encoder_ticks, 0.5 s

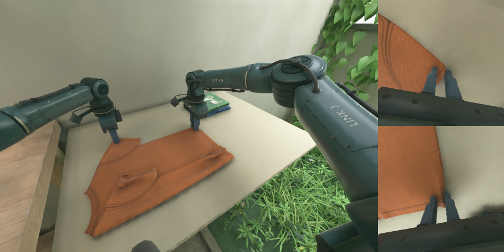R joints 105 19 -123 57 -62 75 -75, 603 -179 14, 0 0 -100, 96 27 0, 17. L joints 90 18 -89 53 90 -90 -39, 608 147 14, 1 -1 -100, 96 26 0, 17. Torso joints 266. Base. Head -15 36. Camera 113 -23 390, 78 -21 -59, -26 -97 0
3243,2262,648,2697,1344,2905,1195,17,3067,2254,1037,2655,3066,1025,1600,17,266,0,0,2048,1878,2457

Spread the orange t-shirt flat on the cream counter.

3251,2277,644,2730,1337,2896,1204,3,3064,2265,1036,2685,3064,1026,1618,4,265,0,0,2048,1878,2457
